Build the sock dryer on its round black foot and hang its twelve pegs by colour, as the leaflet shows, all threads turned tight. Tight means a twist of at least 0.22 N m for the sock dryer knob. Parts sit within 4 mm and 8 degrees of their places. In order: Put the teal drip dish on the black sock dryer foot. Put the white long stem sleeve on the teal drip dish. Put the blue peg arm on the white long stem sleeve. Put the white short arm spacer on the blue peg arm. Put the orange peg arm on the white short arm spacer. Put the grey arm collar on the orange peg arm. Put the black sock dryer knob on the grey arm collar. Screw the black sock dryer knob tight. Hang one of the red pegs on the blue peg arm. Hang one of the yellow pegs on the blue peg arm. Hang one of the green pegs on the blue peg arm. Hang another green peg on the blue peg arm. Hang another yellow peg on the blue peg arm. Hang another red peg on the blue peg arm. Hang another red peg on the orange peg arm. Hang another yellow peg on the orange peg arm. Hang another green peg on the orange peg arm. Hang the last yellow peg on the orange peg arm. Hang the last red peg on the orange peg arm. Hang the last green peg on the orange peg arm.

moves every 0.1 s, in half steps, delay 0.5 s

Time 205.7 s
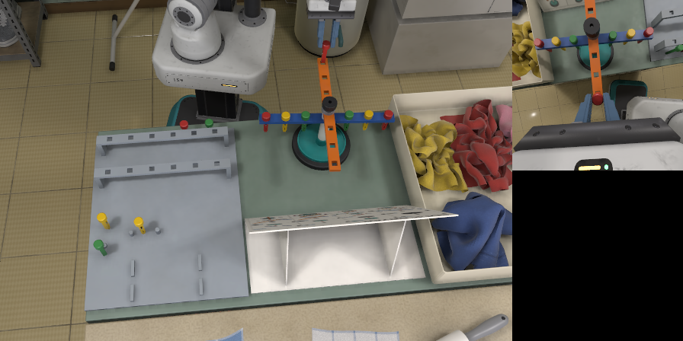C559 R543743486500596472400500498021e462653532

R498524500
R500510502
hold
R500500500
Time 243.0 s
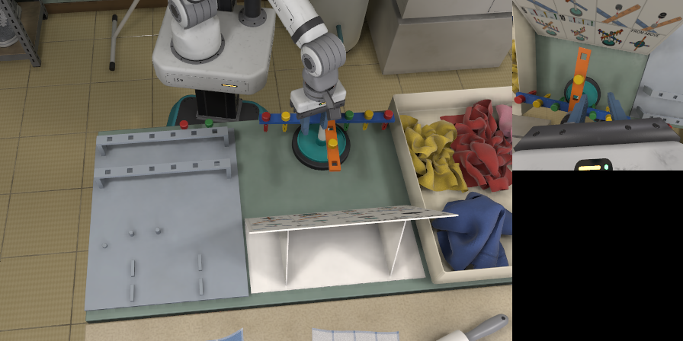C559 R532747425503600494406500465037e479661501

R396530529494498498500
R396530529494498498500
R396530527494496498500
R398532527494496498500
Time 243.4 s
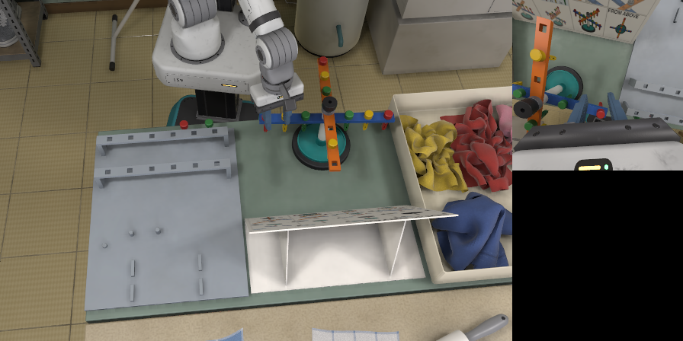C559 R511753432505599489407501463037e468656512

R398532527492498500500
R398530529492498500500
R398528535494496498500
R403526541494496498500
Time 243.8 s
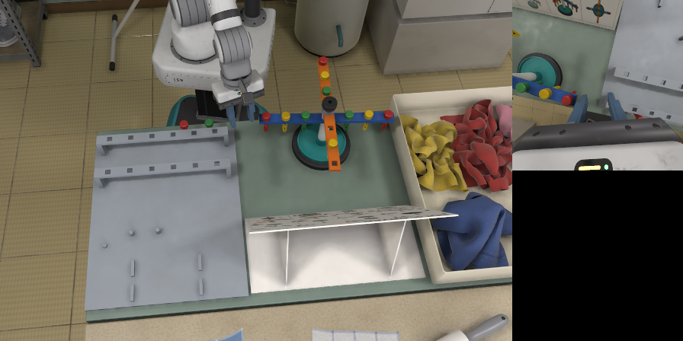C559 R488760439508598484408501461037e459653522

R417522545494498498500
R433518545496498500500
R460520529
R484522508
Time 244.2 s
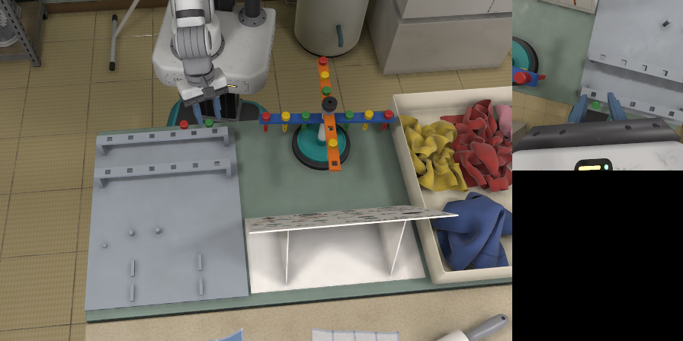C559 R467766445509597480409500459037e455652529

R498516498
R500506500500500500500
hold
hold
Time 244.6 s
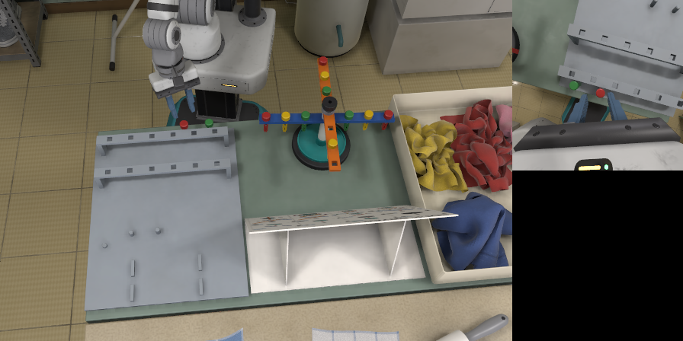C559 R451771454511597476410500457037e455652536

hold
hold
hold
R502510496
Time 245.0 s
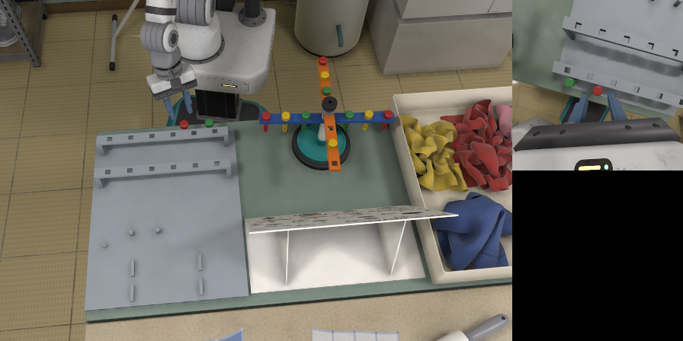C559 R450773454511597476410500457037e455652534

R504520492
R504532490
R504534490498500502500
R504532492
R502522494
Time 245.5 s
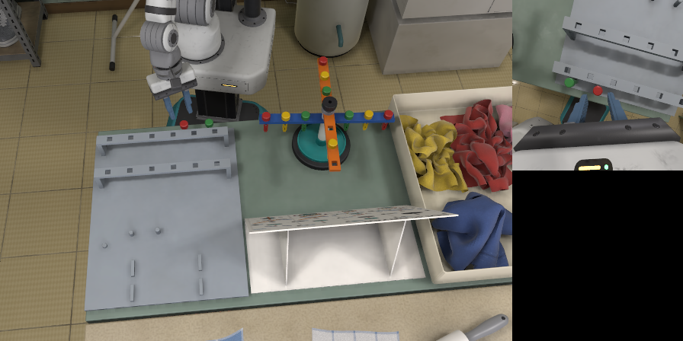C559 R450773454511597476410500457037e455652534

hold
R500502500
hold
R502500500500500500463
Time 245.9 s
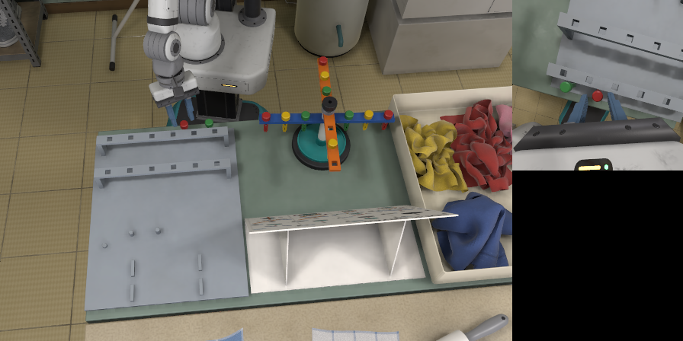C559 R451779452511597476410499457037e454653527

hold
R500500500
hold
hold
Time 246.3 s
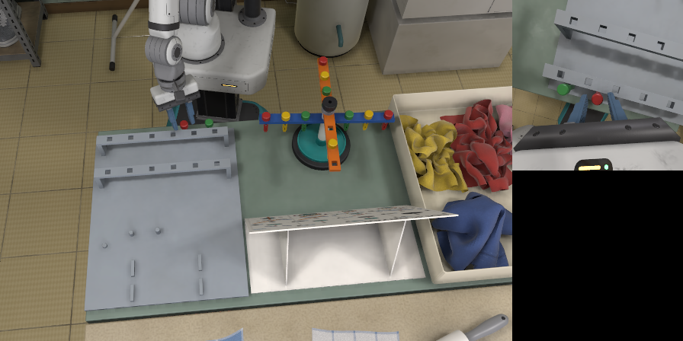C559 R451782452510596476410499457037e453653524

hold
hold
hold
R492490506
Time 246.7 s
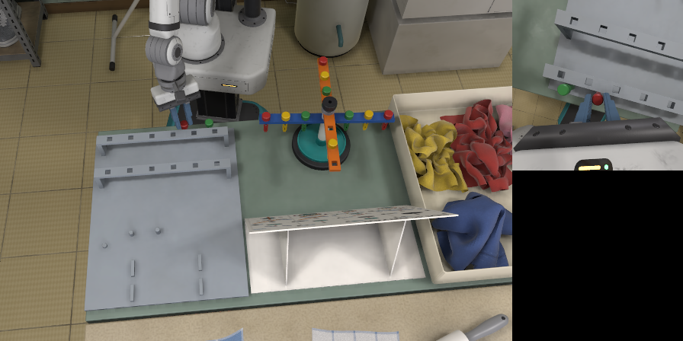C559 R451782452510596476410499457021e453653524

R484474512500502500500
R482440512500512500500
R488410506500522500500
R500392494500530500500
R512390484500536500500
R525400464500540500500
R537416449500540500500
